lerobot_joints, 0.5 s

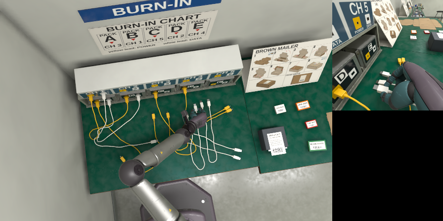R joints -28 74 -50 100 -1 -9 125, 622 -181 72, 62 1 -79, 1 -100 0, 3, tips 15 33 124, 16 58 125, 7 44 65, -10 41 58, -21 40 52. Torso joints 699. Base. Camera 363 34 1581, 18 -4 -98, -17 -99 0
{"j1.pos": -28.4, "j2.pos": 74.5, "j3.pos": -49.7, "j4.pos": 100.3, "j5.pos": -1.3, "j6.pos": -9.2, "j7.pos": 124.9, "grip.pos": 3, "thumb_x.pos": 15.0, "thumb_y.pos": 32.8, "thumb_z.pos": 124.0, "index_x.pos": 15.8, "index_y.pos": 58.4, "index_z.pos": 125.3, "middle_x.pos": 6.9, "middle_y.pos": 43.7, "middle_z.pos": 64.9, "ring_x.pos": -9.9, "ring_y.pos": 41.1, "ring_z.pos": 57.6, "little_x.pos": -21.4, "little_y.pos": 39.9, "little_z.pos": 52.5, "t1.pos": 699.3, "forward.pos": 0.0, "left.pos": 0.0, "turn_left.pos": 0.0}

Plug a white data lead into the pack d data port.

{"j1.pos": -20.7, "j2.pos": 79.0, "j3.pos": -49.0, "j4.pos": 82.6, "j5.pos": 0.2, "j6.pos": -0.3, "j7.pos": 123.7, "grip.pos": 0, "thumb_x.pos": 16.8, "thumb_y.pos": 47.7, "thumb_z.pos": 119.3, "index_x.pos": 18.6, "index_y.pos": 45.0, "index_z.pos": 120.5, "middle_x.pos": 6.9, "middle_y.pos": 44.8, "middle_z.pos": 62.7, "ring_x.pos": -9.9, "ring_y.pos": 42.3, "ring_z.pos": 56.0, "little_x.pos": -21.5, "little_y.pos": 41.1, "little_z.pos": 51.0, "t1.pos": 699.3, "forward.pos": 0.0, "left.pos": 0.0, "turn_left.pos": 0.0}
